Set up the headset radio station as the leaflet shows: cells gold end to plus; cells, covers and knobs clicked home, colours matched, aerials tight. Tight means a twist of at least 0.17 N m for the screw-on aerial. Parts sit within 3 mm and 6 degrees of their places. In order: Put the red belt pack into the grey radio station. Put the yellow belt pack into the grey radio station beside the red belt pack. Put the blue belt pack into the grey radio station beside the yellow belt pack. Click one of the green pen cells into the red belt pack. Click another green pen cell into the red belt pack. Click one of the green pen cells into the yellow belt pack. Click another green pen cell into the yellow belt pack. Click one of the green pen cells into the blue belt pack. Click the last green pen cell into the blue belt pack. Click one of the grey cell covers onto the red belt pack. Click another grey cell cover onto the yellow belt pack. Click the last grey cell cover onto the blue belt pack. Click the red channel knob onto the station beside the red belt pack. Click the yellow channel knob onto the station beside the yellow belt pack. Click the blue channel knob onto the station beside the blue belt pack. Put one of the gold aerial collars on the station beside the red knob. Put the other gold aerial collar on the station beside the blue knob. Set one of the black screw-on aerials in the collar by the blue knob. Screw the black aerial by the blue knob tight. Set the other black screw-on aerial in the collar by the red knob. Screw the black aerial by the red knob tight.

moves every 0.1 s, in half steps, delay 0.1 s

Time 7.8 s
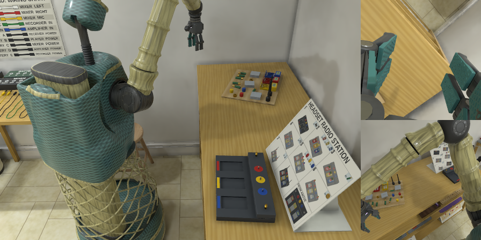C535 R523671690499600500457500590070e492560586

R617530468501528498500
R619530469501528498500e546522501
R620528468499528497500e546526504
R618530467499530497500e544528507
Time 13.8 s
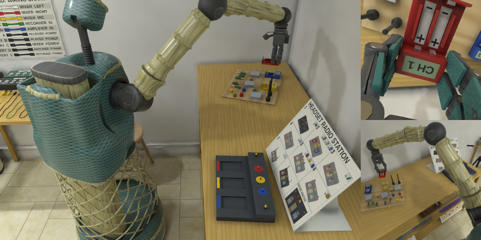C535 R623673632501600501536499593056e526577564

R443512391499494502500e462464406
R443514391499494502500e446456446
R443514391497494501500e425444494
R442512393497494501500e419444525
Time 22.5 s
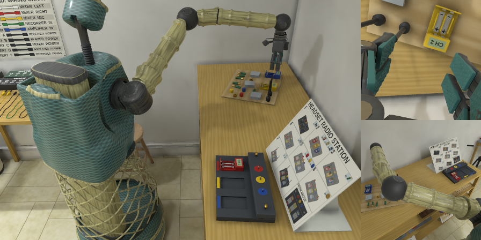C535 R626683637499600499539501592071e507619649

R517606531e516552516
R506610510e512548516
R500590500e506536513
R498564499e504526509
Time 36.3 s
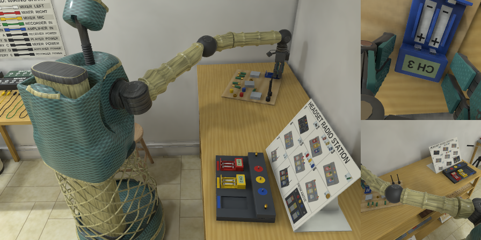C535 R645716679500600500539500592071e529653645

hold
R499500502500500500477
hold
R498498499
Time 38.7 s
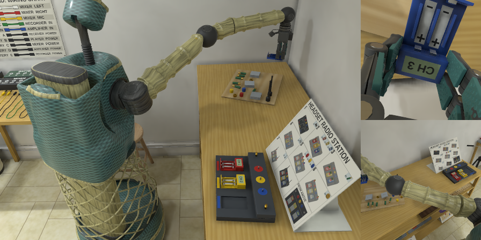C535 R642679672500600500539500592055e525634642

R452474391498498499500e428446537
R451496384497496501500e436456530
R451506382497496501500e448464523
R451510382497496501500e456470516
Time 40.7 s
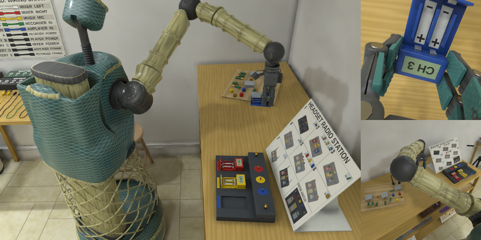C535 R592686546500600501523499597055e510596629

R450512383498496499500e531474442
R450510383498496499500e532474436
R451510382497494501500e534476429
R451510382e532478424
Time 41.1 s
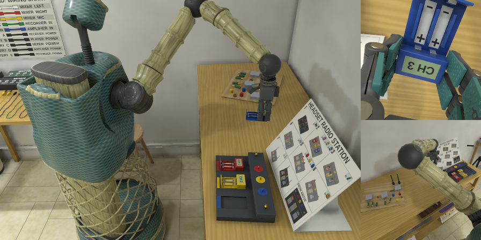C535 R582688521501600501520499598055e517590614

R451510384497496501500e532478419
R450510383498496499500e533480415
R450510383498496499500e532482412
R451510382497494501500e531486407
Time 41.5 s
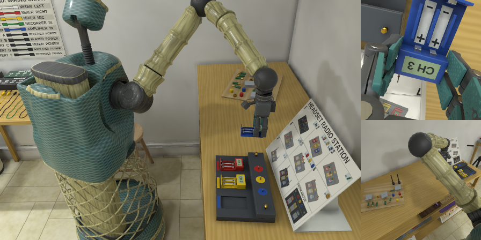C535 R572690496501600501517499599055e524585595

R452510383499494502500e528488403
R452510383e525492401
R450510383498496499500e520494401
R450510383498494499500e518496400
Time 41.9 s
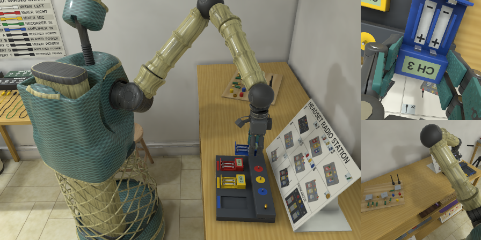C535 R562693470501600501513499599055e529582573

R452510383497496501500e518500397
R451514382497496501500e516506396
R451520384e514512395
R453534392e536540410
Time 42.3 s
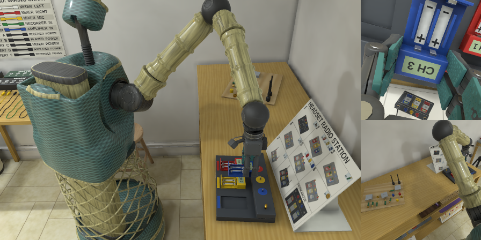C535 R552696445501600501510499599055e532583550

R460548405497498501500e548558424
R476556438e553566452
R485550466e544556475
R491528488e524530491
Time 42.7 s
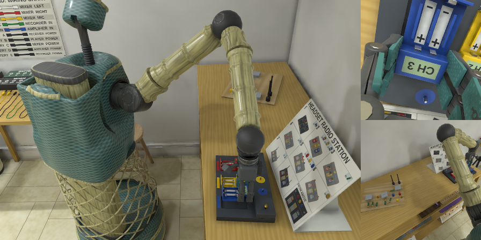C535 R547708431500600501509499600055e543595538

Re506508497
hold
hold
hold
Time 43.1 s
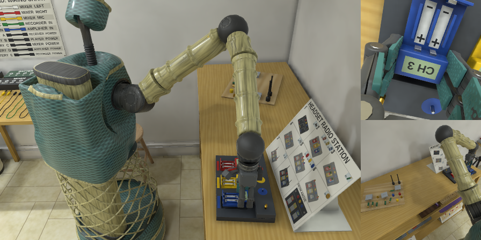C535 R547709430500600500509500600055e542594539

hold
hold
R493496505
hold
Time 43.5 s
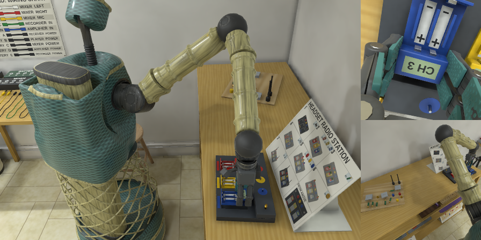C535 R545708431500600500509500600055e542594540

R499502502
hold
hold
hold
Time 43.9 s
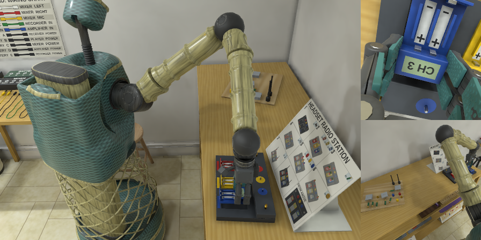C535 R544707432501600500509500600055e543595539

R511514493
R512520491
R508518493
R503514499
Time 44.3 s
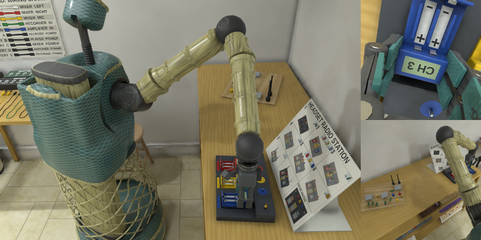C535 R547712430500600501509500600055e544597537

R497512501
R494510503
R494512503
R494518503
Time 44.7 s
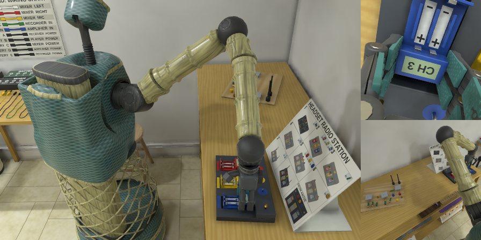C535 R547713430500600500509500600056e544597536

hold
hold
R505518499503500499500
hold
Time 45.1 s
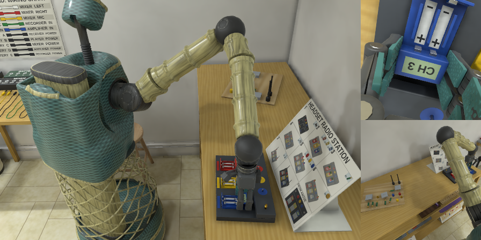C535 R546713430500600499509501600056e544597536

hold
R503504499e504508498
R503494499
R503484499
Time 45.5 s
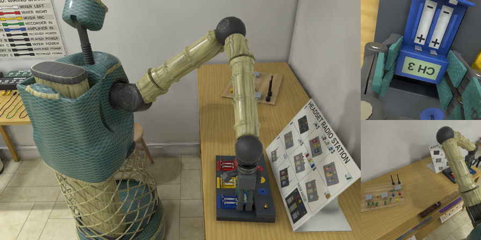C535 R546713430500600500509500600056e544598536

R503476499
R497480501
hold
hold
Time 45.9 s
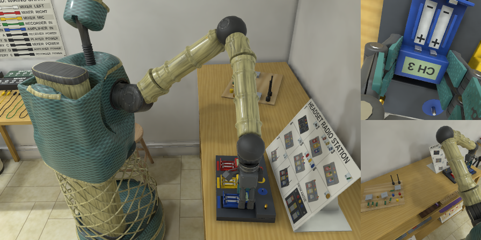C535 R547710429500600501509499600056e543596537

hold
hold
hold
R499500502
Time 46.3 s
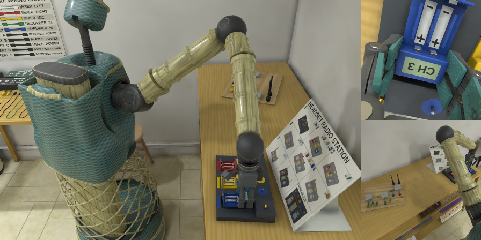C535 R547710430501600500509500600056e543596538

R503504499
R504504498
hold
hold
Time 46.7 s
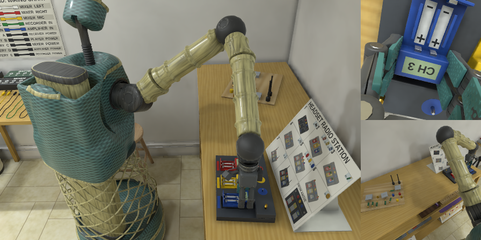C535 R547710430501600500509499600056e544597537

R497504501
R494506503503500499500
R495508504
R496506502
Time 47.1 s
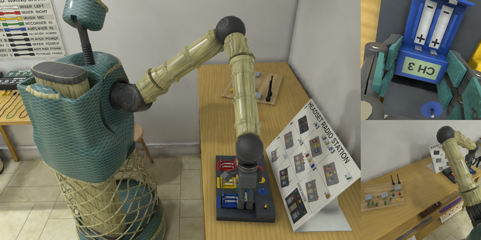C535 R547712430501600502509498600056e544597536

R496508502
R497510501
R497512501
R497514501500502500500
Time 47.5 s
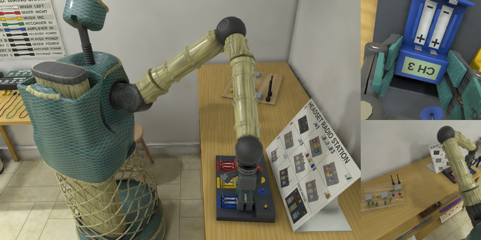C535 R547713430501600502509498600056e544597535

hold
hold
hold
hold
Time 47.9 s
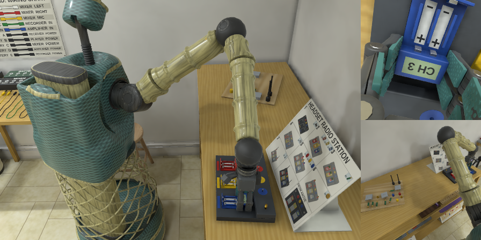C535 R546715430501600502510498600056e544598534

R498498499
hold
hold
hold
R498500499500500500512
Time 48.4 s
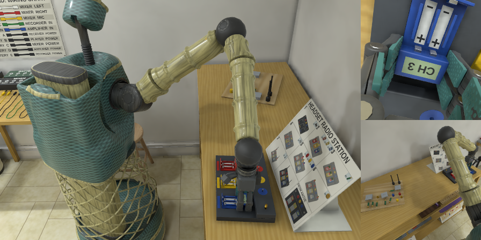C535 R546715430501600502509498600056e544598534

hold
hold
R499498502
hold
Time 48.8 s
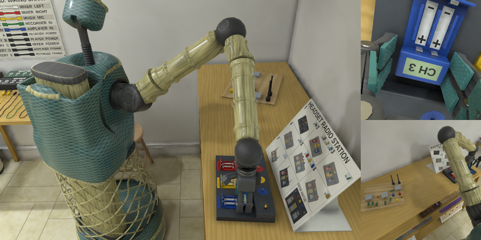C535 R546715430501600502509498600068e544598534

hold
hold
hold
R499482502
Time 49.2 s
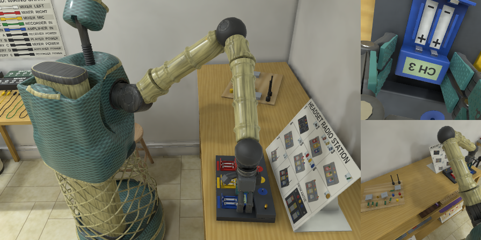C535 R546715430501600502509498600068e544597534

R499462502
R500436516
R501420538e487474555
R506426573500502500500e489476584
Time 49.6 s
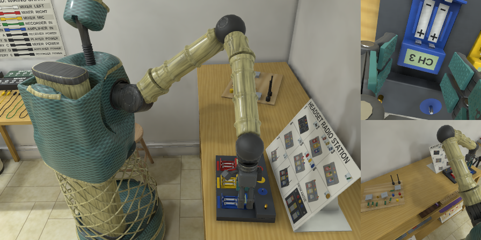C535 R547706432501600502509498600068e541592542

R507450596500504500500
R503474571e478476550
R497490529e472470496
Re472470465
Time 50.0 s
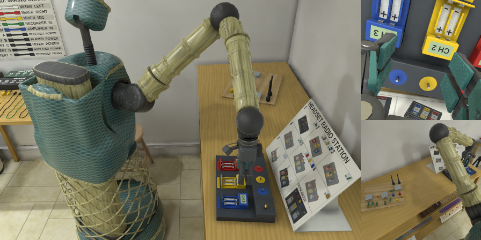C535 R548696447501600501511499599068e534585555

Re471472462
Re469470466
Re464468470
Re463468472
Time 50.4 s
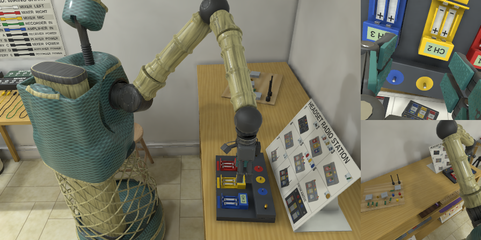C535 R549697447501600502511498599068e527578548

Re462470474
Re464474470
Re466478467
R499496525500502500460e475482490
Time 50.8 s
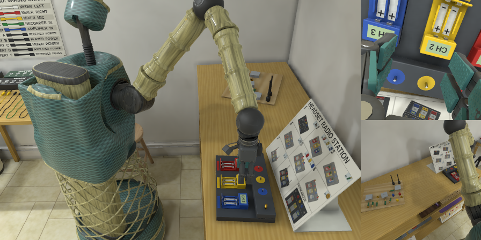C535 R549697447501600502511498599068e518571542

R510500570500506500460e487488543
R520504610499508502460e494492587
R523506624499508502468e493496604
R520506622500510500500e489498607
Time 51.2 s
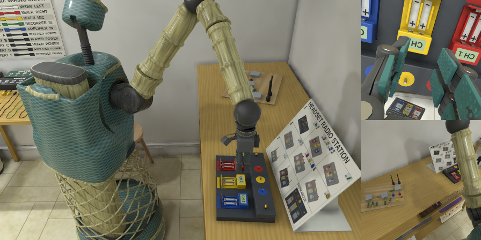C535 R551697464501600501516498599023e515569558

R515504622501510498500e486500605
R514502624500510500500e481502605
R516504625502510501500e477506604
R516504625502510501500e472510604
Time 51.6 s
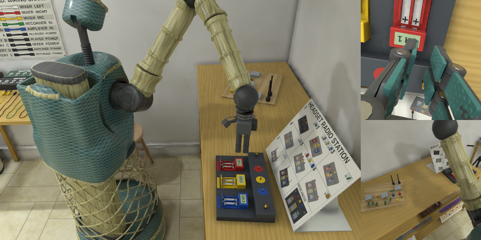C535 R554698490501600500523499597020e511570581

R515504622503510499500e469514602
R515502622503510499500e466518603
R516504625502510501500e463520601
R519504624500510500500e458522598
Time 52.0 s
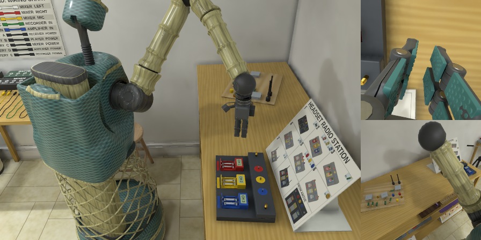C535 R558699517501600501530499595020e504574604

R516504625501510498500e454526596
R516504625503510499500e452530592
R517502623502510501500e450534587
R519504624502510501500e448536583
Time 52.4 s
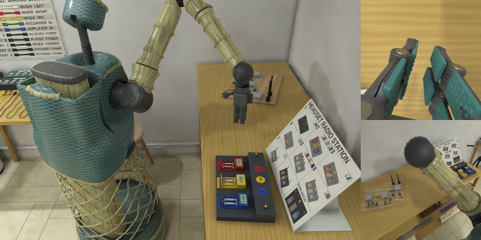C535 R561700544500600500538500593020e493581625

R517504623503510499500e446536577
R516502625503510499500e445538572
R517502623503510499500e445538568
R519504624501510498500e448540562
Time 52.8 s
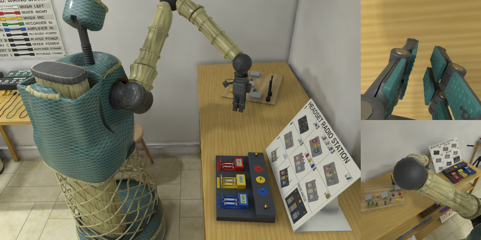C535 R565701570500600500544500590020e481590642

R519504624502510501500e451540557
R519504624502510501500e452540551
R519504624503510499500e455540546
R518502626503510499500e458538541
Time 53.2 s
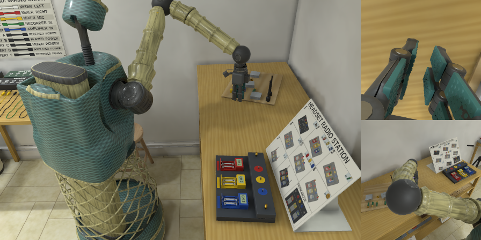C535 R568703597500600499551501586020e470600654

R518502626501510498500e462538538
R519504624502510501500e473516519
R519506624502510501500e488474484
R519508619503508499500e503442458
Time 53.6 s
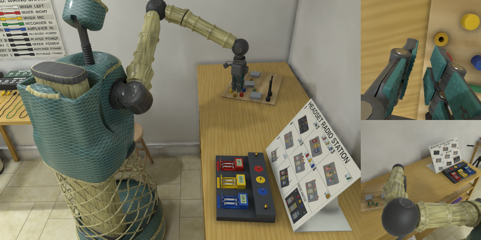C535 R572704624499600499558501582020e464603657

R518512617503506499500e518436448
R516518604e526456459
R511528573e520490486
R506526542
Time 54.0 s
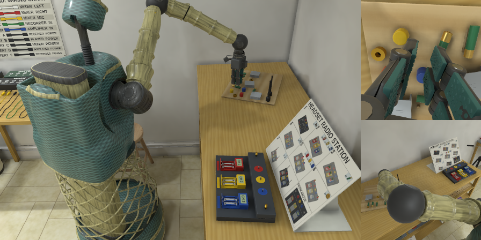C535 R575708647499600499561501580020e468595651

R502512517
hold
hold
R500500500501500498500
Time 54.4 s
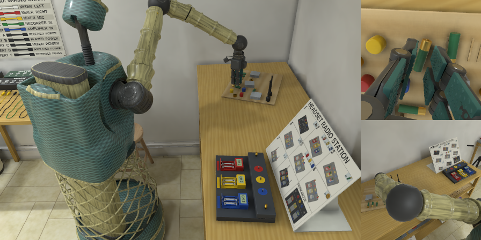C535 R575711650499600500561501580020e469596651

R502500501
R500498500
hold
hold
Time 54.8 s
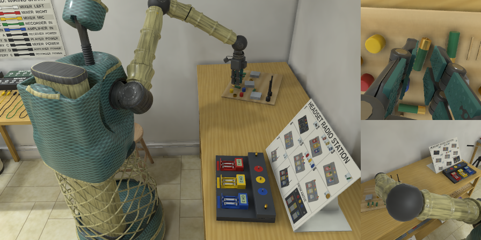C535 R575711650500600500561500580020e469596651

R501500498
hold
hold
R500498500
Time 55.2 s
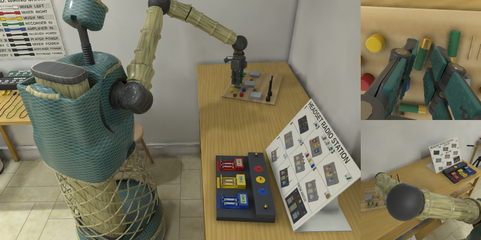C535 R576711650500600500561500580020e469596651

hold
R500500500
R498510503
R497522505
R498524503500502500500
R499518502
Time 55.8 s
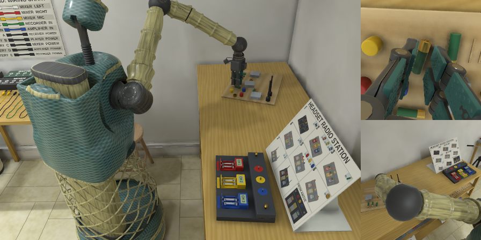C535 R575714651500600500561500579020e470597652

R500514500
R498514499
R498510499
hold
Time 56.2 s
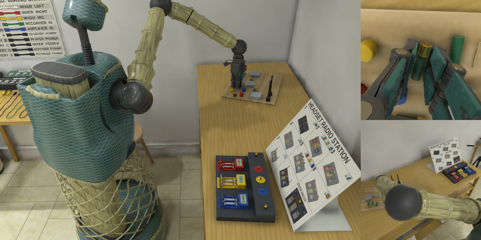C535 R575717651500600500561500579020e471598653

hold
R500498500500500500488
hold
hold
hold
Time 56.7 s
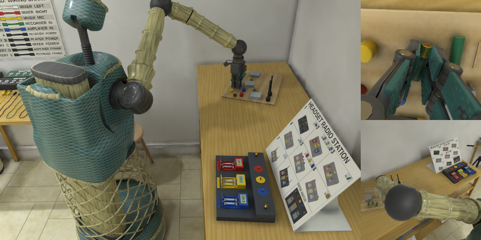C535 R575717651500600500561500579013e471598653

hold
hold
R498482499
R498464492
R490450464500504500500e480474486
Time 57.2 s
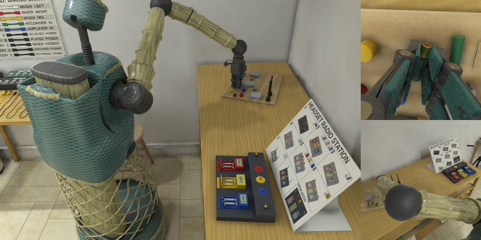C535 R575715651500600500561500579013e470597651

R483448433500510500500e477468480
R478458406500526500500e481468477
R474474388500540500500e488476481
R475486379497552501500e495484488
